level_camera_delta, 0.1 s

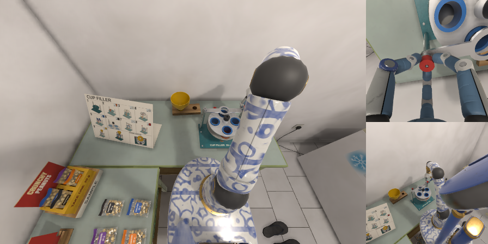R 365 531 470, -1 100 0, -74 0 67, 23, tips 0 -19 147, 17 10 147, -18 10 147. Base. Camera 757, 0 82 57, 100 0 0

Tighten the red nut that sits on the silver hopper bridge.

R499501501500510500485t500505497i493496496m507496496 B500500500
